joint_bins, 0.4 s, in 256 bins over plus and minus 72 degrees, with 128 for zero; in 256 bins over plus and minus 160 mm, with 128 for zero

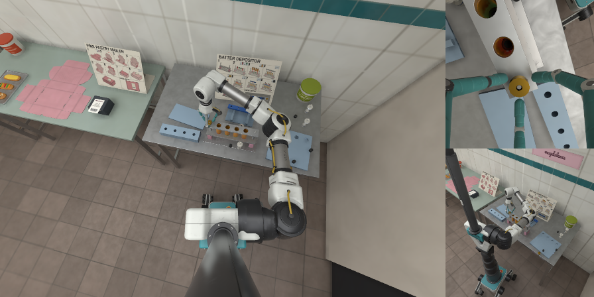R joints 79 10 -73 71 -106 100 123, 561 80 180, 0 0 -100, -43 90 0, 40, tips 0 -26 199, 24 12 199, -23 13 199. Torso joints 446. Base. Head 0 69. Camera 38 -4 1095, 36 0 -93, 0 -100 0

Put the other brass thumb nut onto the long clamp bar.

131 134 130 137 132 133 132 60 128 127 129 128 128 128 128 128 128 128 128 128 128 128 128
